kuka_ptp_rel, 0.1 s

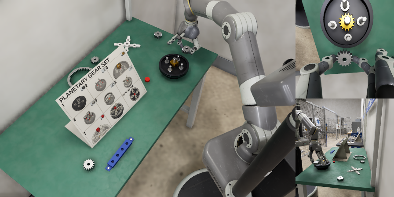R joints 10 51 4 68 -24 72 -49, 741 -96 106, 0 0 -100, 92 40 0, 45, tips 0 -36 176, 30 102 174, 0 33 178, -30 102 174. Torso joints 797. Base. Camera -195 558 1199, 53 -23 -82, -41 -91 -1

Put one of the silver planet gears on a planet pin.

PTP_REL {A1 -1.15, A2 -1.16, A3 0.16, A4 1.19, A5 -0.32, A6 -0.06, A7 0.38}
GRIP(30.7)
